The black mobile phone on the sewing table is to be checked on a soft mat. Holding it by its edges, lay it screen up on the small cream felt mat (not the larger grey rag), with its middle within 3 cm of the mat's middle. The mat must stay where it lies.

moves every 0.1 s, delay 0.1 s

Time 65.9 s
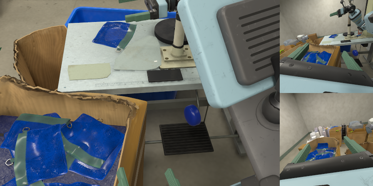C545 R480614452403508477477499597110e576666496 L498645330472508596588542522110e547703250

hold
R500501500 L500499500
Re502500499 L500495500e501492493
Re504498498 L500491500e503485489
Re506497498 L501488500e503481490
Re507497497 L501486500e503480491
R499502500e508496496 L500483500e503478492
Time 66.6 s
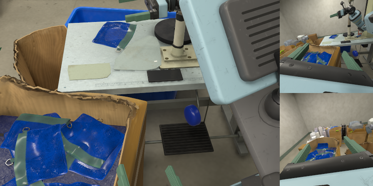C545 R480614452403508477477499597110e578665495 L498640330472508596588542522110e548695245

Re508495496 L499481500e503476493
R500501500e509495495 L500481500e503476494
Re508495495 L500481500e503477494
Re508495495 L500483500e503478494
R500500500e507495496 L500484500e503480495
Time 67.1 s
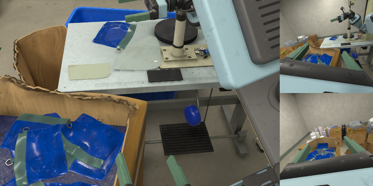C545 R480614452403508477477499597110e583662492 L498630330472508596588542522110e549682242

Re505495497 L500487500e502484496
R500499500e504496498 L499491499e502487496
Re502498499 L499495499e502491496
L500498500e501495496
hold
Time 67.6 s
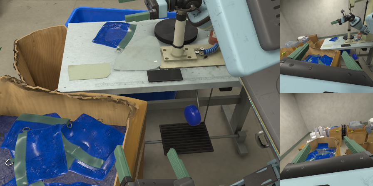C545 R480614452403508477477499597110e585661491 L498625330472508596588542522110e551676240

hold
hold
hold
R509510506500500498500
R518521512501501496496
R526530518501501494500
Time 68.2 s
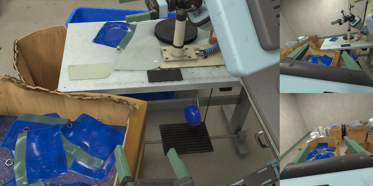C545 R482617454403510477477499597109e589665489 L498625330472508596588542522110e550676239

R530536520501501493500 L500500500
R530539521501502492500
R530539521501502492495
R530540521501501491500e538513474
R530541521501501491497
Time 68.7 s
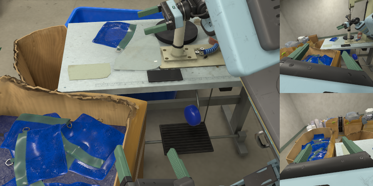C545 R498637465405523480480500598101e610677475 L498625330472508596588542522110e551676240

R529541520502502490500
R529542520501502490496
R528543520501502489500
R527545520502502489496
R525546518502502488500
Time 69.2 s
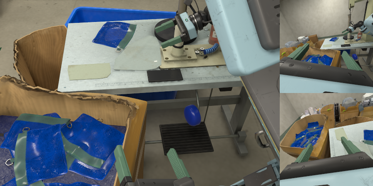C545 R514660477410541484483500599090e626680461 L498625330472508596588542522110e551676240

R524547518501502487497
R522549517502503486500
R519549515502503485500
R514547511502503484500
R508541508502502486500
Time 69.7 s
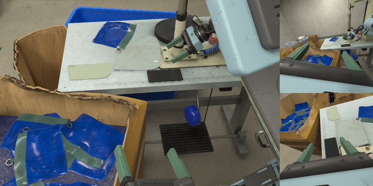C545 R526687486423563490488501599087e633677457 L498625330472508596588542522110e551676239

R503532504501502490500
R500523502501501495500
R499512501
R500503500
hold
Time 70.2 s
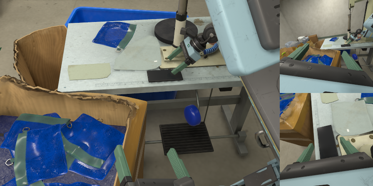C545 R527700488431572493489500599087e633677458 L498625330472508596588542522110e551676239

hold
R492506498500500500493
R484512496
R482516496
R484517497
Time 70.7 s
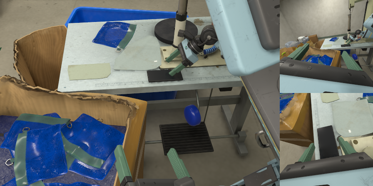C545 R523703486431572493489500599080e629679459 L498625330472508596588542522110e551676239

R489514497
R494511498
R498508499
R499505498
R500503499
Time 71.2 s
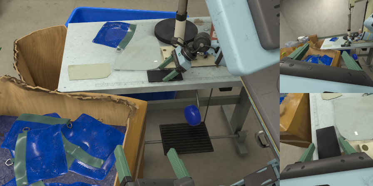C545 R519710485431572493489500599080e627682458 L498625330472508596588542522110e551676239

R500503499
hold
hold
R500500500500500500481
hold
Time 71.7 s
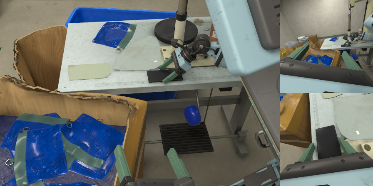C545 R519711485431572493490500599080e627682458 L498625330472508596588542522110e551676239

hold
hold
R500499500
R500495500
R500489500
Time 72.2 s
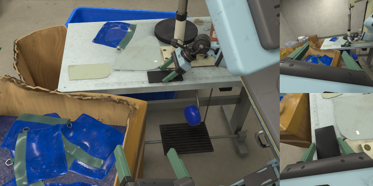C545 R519710485431572493490500599074e627682458 L498625330472508596588542522110e551676240

R497481499
R494475497
R491476496
R489480496
R489486496
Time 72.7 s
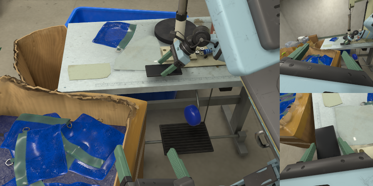C545 R515699483431572493489500599074e624679464 L498625330472508596588542522110e551676240

R492492496
R495496498
hold
hold
hold
R490498498500501500500
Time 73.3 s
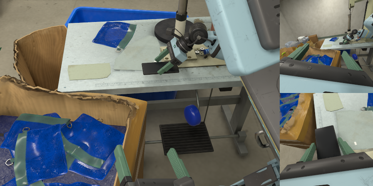C545 R513697482431572493489500599074e622679466 L498625330472508596588542522110e551676239

R477496496
R463494496500501500500
R454493497500501500500
R450492498500501500500e452500523
R449493500500502500500
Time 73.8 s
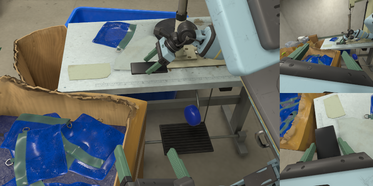C545 R495694480431572494491500600074e603679476 L498625330472508596588542522110e551676239

R449494502
R449495503500501501500
R449497505
R450498507500501501500
R450501509e453490503
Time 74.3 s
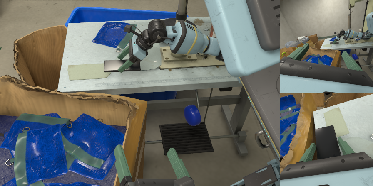C545 R467693482431572496493500600074e577673484 L498625330472508596588542522110e550676239

R450504511500501500500e452494496
R452509513e454497491
R455513515500501501500e456499487
R462519515
R470523514
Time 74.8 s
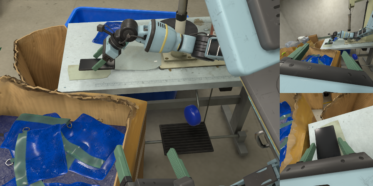C545 R441697489431572497495500600074e552671479 L498625330472508596588542522110e551676239

R481523512500500500500
R490518508
R496510503
hold
hold
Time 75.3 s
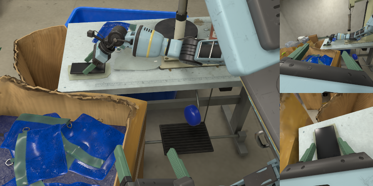C545 R433706493431572497495500600074e546672475 L498625330472508596588542522110e551676239

R501501500
R501502500
R500503500
R500504500
R500504500
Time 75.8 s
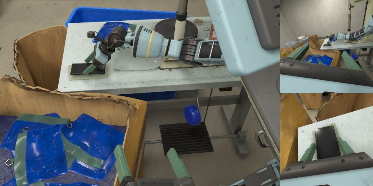C545 R433708493431572497495500600074e546672474 L498625330472508596588542522110e551676240

R500504499
R500504499
R500504500
R500504500
R500504500
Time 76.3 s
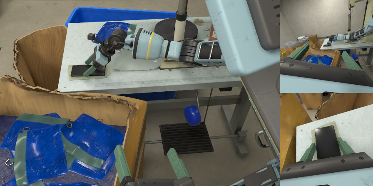C545 R433710493430572497495500600074e546673474 L498625330472508596588542522110e551676240

R501504500
R500499500
hold
R500500500
hold
hold
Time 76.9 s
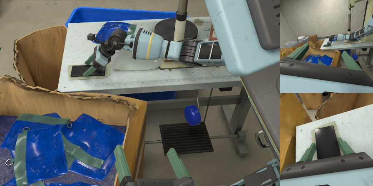C545 R433710493430572497495500600074e546673474 L498625330472508596588542522110e551676240

hold
R500500500500500500515
hold
hold
hold
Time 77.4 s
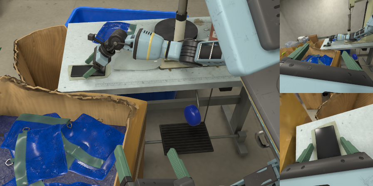C545 R433710493430572497495500600089e546673474 L498625330472508596588542522110e551676239

R500499500
R500493500
R502483498
R507470493
R512462487
R516460482
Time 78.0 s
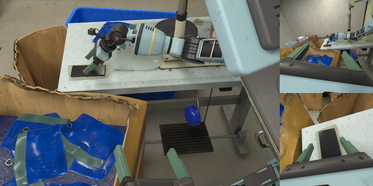C545 R436698490430572497495500600089e550670478 L498625330472508596588542522110e551676240

R518463480
R515473483e512497507
R510484489
R504493495
hold
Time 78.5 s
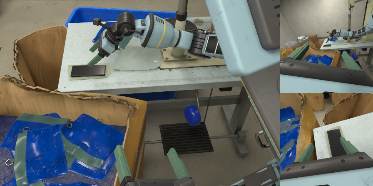C545 R443686483431572497495500600089e555668482 L498625330472508596588542522110e551676240

hold
hold
hold
hold
hold
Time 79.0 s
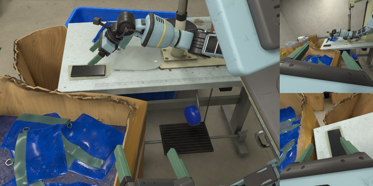C545 R443686483431572497495500600089e555668482 L498625330472508596588542522110e551676240

hold
hold
hold
hold
hold
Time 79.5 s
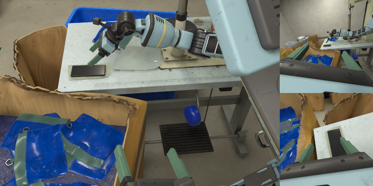C545 R443686483431572497495500600089e555668482 L498625330472508596588542522110e551676240

done
